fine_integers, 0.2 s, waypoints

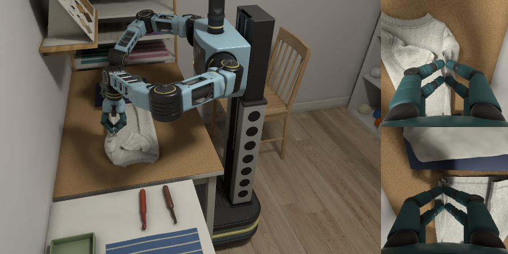R 488 -163 833, 21 0 -98, -98 0 -21, 0, tips 19 -10 129, 19 5 128, -19 8 129, -19 -8 129. L 486 123 886, 15 5 -99, 99 -5 14, 0, tips 18 9 129, 19 -7 128, -19 -7 128, -19 8 129. Base. Camera 407 1158 1640, -17 -78 -60, -98 21 0
48820,-16259,83313,-21075,21076,-2207,0,1876,-976,12897,1857,539,12793,-1857,762,12859,-1857,-784,12887,48605,12317,88556,22174,21222,2164,0,1841,884,12854,1857,-710,12806,-1857,-708,12843,-1857,832,12866,0,0,0

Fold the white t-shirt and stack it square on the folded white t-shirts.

47975,-16271,83211,-20797,20797,-2749,0,1876,1129,11695,1857,-2313,10806,-1857,-2239,10759,-1857,2312,10770,46461,12412,88157,21079,21972,2629,0,1869,-1114,11753,1857,2177,10812,-1857,2246,10836,-1857,-2181,10852,-10,-1,-1
